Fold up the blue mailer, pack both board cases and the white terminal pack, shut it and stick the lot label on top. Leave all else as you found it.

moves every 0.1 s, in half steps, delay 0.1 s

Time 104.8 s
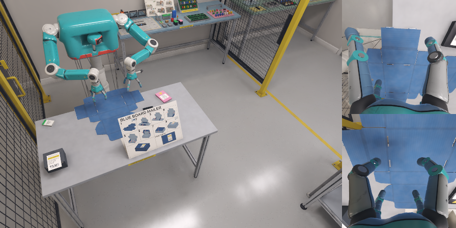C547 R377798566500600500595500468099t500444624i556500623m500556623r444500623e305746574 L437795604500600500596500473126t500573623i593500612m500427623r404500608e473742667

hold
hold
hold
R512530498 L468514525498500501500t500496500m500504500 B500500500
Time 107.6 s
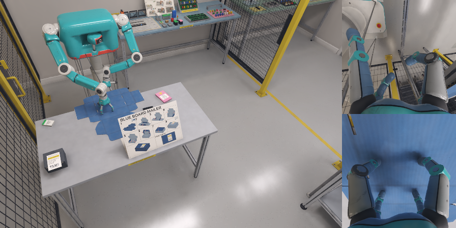C547 R386828563501600500595499469099t500444623i557500623m500556623r444500623e321753586 L370845627489594467595500468038t500528611i592500612m500476609r406500610e441771665

hold
Ri496500502r501500501
hold
L501500497
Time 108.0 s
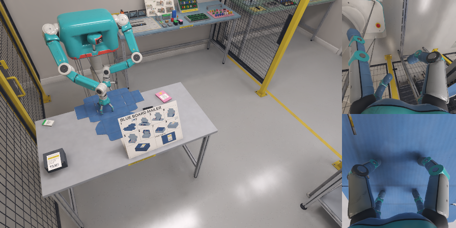C547 R386828563501600501595500469099t500444623i557500623m500556623r444500623e321753586 L370844627489594467595499468046t500530611i591500613m500471611r405500610e441771665

Rt500499500i496500502 L503500496
Rm500501500
hold
L501498497
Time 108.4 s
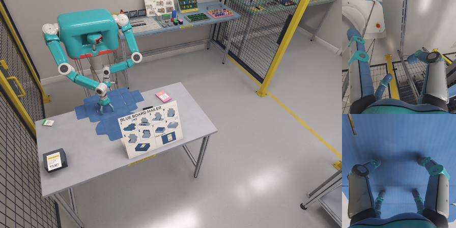C547 R386828563501600501595500469099t500444623i557500623m500556623r444500623e321753586 L371845626490594467595499468046t500530611i591500613m500471611r405500610e441771665

hold
Ri496500502 L501490497
L499472498
Ri495500502m500499500 L498462497r498500498
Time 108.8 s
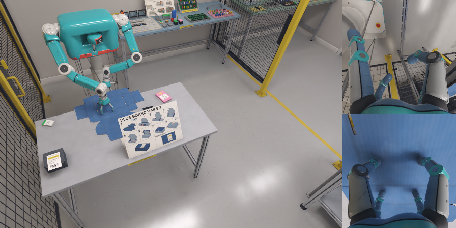C547 R386828563501600501595500469100t500444623i557500623m500557623r443500623e321753586 L370844626489594467595499468046t500530611i591500613m500471611r406500610e442771665

L500462496
L503462494503500501500
L507458492506500499500
Rr502500501 L509456488510500497500r493500494e507476471
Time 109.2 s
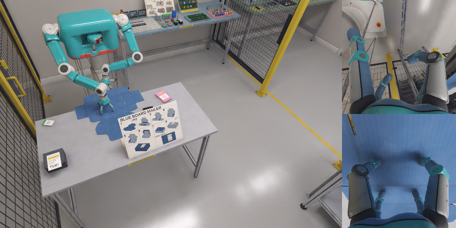C547 R386828563501600501595499469099t500443623i557500623m500556623r443500623e321753586 L370837626490594469595500468046t500530611i591500613m500471611r410500614e443769663

L510454485513498495500r492500493
L511454482518498495500r491500492
L512456480518500495500r491500492
L512458477518500495500r491500491
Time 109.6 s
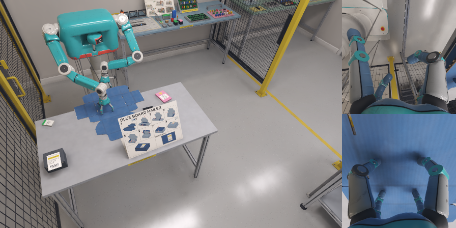C547 R386828563501600501595499469099t500443623i557500623m500556623r443500623e321753586 L372828624493597478595500468046t500530611i591500613m500471611r410500614e444764657

L513460474519500494500r490500490
Ri495500502 L514464472518498495500
Rr503500501 L515470469514498497500r489500489
L516476468510498497500r488500488
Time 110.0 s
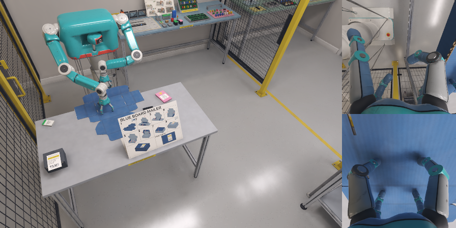C547 R386828563501600501595499469099t500443623i557500623m500556623r443500623e321753586 L374820621498600492595500468046t500530611i591500613m500471611r410500614e443758651

L517480465508498498500r488500487
Rt500501500 L518486462508498498500r487500486
L519492464506498499500r487500486
L517498465503498498500r488500486
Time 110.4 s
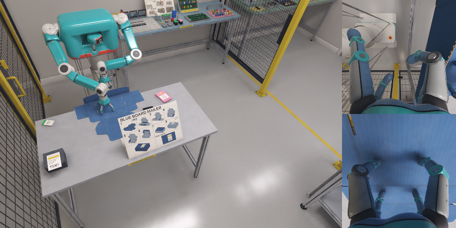C547 R386828563501600501595499469099t500443623i557500623m500556623r443500623e321753586 L377816615500600501595500468046t500530611i591500613m500471611r408500613e442755647

L518504467503498498500r489500486
Rr504500501 L516508468505498497500r489500486
L516510468510498497500r490500486
L516510471511498496500r490500486
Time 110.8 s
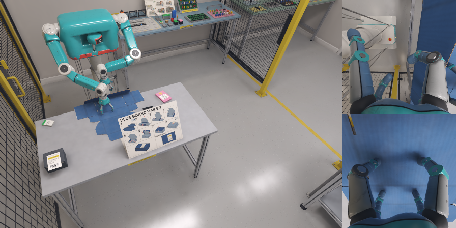C547 R386828563501600501595499469099t500444623i556500623m500556623r443500623e321753586 L380817609502600504594500467046t500530611i591500613m500471611r401500606e441753644

L513512474511498496500r492500488
Ri494500502 L511516478511498496500r494500490
L510518481511498496500r495500491
L509516483510498497500r497500493
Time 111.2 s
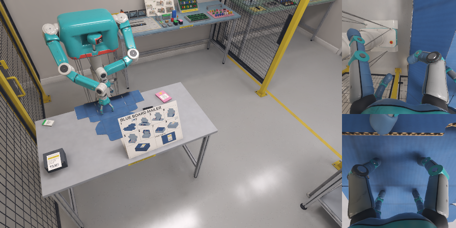C547 R386828563501600501595499469099t500444623i557500623m500556623r443500623e321753586 L382819605504599512594500467046t500530611i591500613m500471611r395500599e436752642

L509514488r497500494
R497520499r506500501 Lr498500495
Ri496500501 Lr498500496
L508512491509494495500r499500497
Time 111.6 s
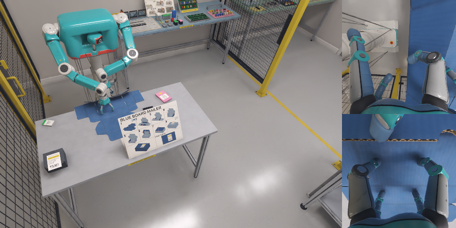C547 R387828563501600501595499469099t500444623i555500623m500556623r442500623e321753586 L383819604504599512594501466046t500530611i591500613m500471611r395500599e436751641

Lr499500497
Rr507500501 Lr500500498
Lr500500498
Rt500499500 L508506498507494496500r500500498
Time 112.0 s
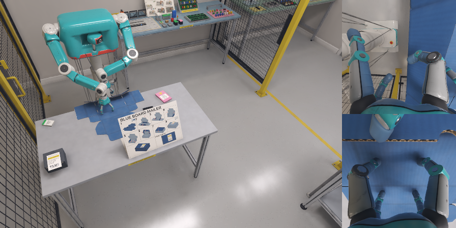C547 R387828563501600501595499469099t500444623i556500623m500556623r442500623e322753586 L383819604504599512594500466046t500530611i591500613m500471611r395500599e436751641

Ri497500502r508500501 L506498506503494498500r500500498
L504494516500496500500r500500499
L505492525494496501500r501500499
L503492533490496503500r501500500
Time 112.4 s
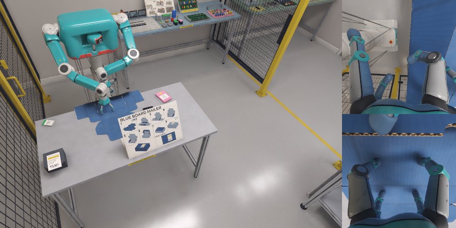C547 R386828563501600501595499469099t500444623i557500623m500556623r443500623e321753586 L382818605503599510594500467046t500530611i591500613m500471611r396500601e438752642

Ri495500502 L502492536489498504500r501500500e534502520
L501494538490498503500r501500500
L501496538495498503500r502500500
L504500539r501500500
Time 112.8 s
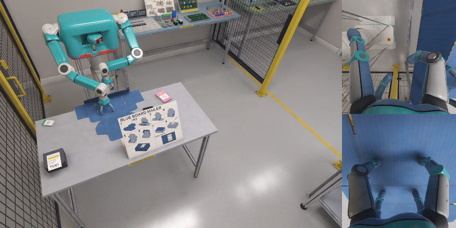C547 R386828563501600501595499469099t500443623i557500623m500556623r444500623e321753586 L382816612501600500595499468046t500530611i591500613m500471611r398500603e445752647

Ri494500502 L508502539r501500500
L513506539r502500500
L518508540r502500501
R497502506t500501500 L535494542503502498500r502500501
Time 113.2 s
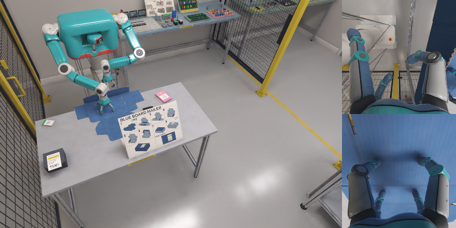C547 R386828563501600501595499469099t500443623i557500623m500556623r444500623e321753586 L383816620499600498595500468046t500530611i591500613m500471611r398500602e449754651

R496474509 L557474539503506498500r503500502
R495464507r504500501 L571460533504510500500r502500501
R496472505i501500499r497500499 L574454529502512499500r501500500
Ri504500499r495500499 L578464516502512499500
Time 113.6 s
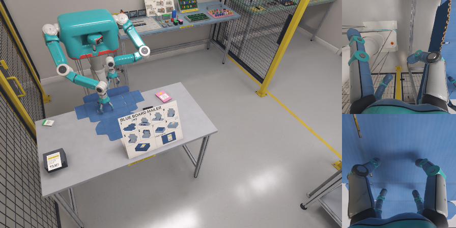C547 R386824564500600500595500468099t500444623i552500625m500556623r449500624e318753584 L394812628500600499593500464046t500530611i591500613m500471611r402500607e460750657

Rr495500499 L582476495500514500500r499500499e558448534
Ri503500499 L584488478500514500500
Rr498500500 L584494469502514499500
L584496466502514499500r498500498
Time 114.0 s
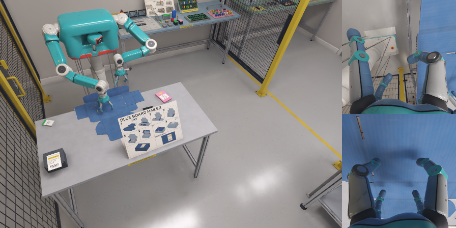C547 R386823564500600500595500468099t500444623i555500624m500556623r445500623e318753584 L411806628500600499589500455046t500530611i591500613m500471611r405500610e473740665

L583496465500514500500
L582498463500514500500
L582498463500514500500
L560496473500510500500
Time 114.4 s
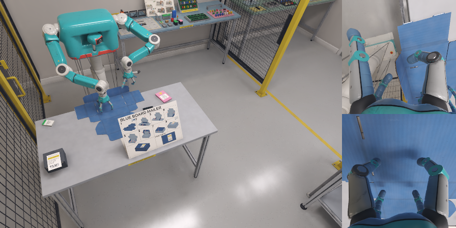C547 R386823564500600500595500468098t500444623i556500623m500556623r444500623e318753584 L430806620500600500584500446046t500530611i591500613m500471611r405500610e479733670

L528496489
hold
hold
hold
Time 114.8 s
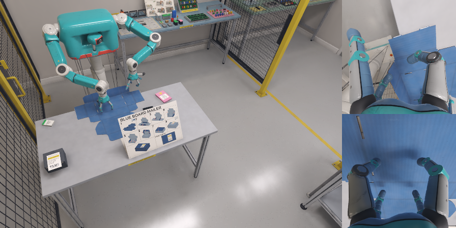C547 R386823564500600500595500468098t500444623i556500623m500556623r444500623e318753584 L438806616500600500581500442046t500530611i591500613m500471611r405500610e480731671

hold
L495498503
hold
L497498504
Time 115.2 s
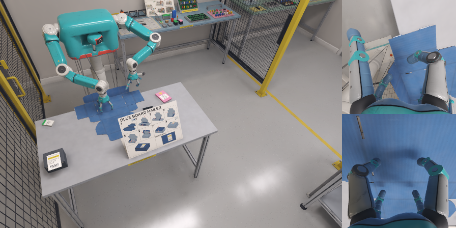C547 R386823564500600500595500468098t500444623i556500623m500556623r444500623e318753584 L437806617500600500581500442046t500530611i591500613m500471611r405500610e480731671

hold
hold
hold
B504500500
